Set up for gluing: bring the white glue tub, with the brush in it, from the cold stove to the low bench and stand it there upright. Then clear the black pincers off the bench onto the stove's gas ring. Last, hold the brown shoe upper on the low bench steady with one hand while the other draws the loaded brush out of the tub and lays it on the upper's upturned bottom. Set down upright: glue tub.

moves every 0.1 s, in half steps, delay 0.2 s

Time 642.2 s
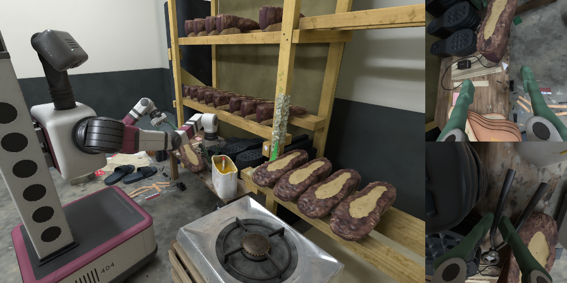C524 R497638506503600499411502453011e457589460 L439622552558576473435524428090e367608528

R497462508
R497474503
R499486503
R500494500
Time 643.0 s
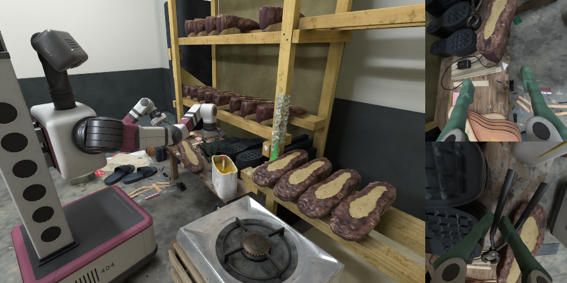C524 R496629507502600499412502453011e457586461 L439622552558576473435524428090e367608528

R500476500e500476500 L500478500e500478500
R500460500e500464500 L500462500e500464500
R500450500e502456499 L499450498e499456503
R500444500e503454501 L497446499e500454504
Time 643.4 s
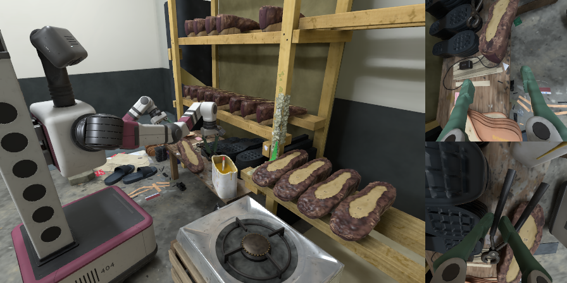C524 R496624507502600499412502453011e457581461 L439618552558576473435524428090e367604528

R498454501e500458500 L498456501e501458502
R498458501e500460500 L500460500e500460500
R499462498e500462500 L502462499e501462497
R499458498e502460499 L500460500e500460500
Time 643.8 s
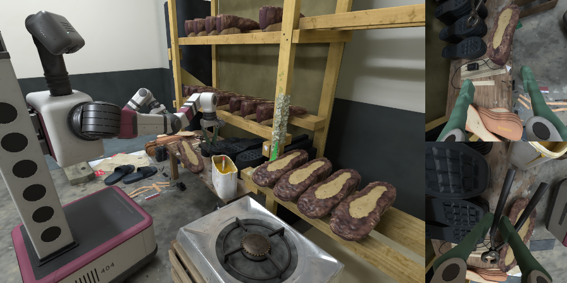C524 R496615508502600499412502453011e457574462 L438608552558576473435524428090e367597529

R500458500e500458500 L500460500e500460500
R500458500e500458500 L500460500e500460500
R500462500e500462500 L499464498e499462498
R500474500e499468498 L499476498e498470494
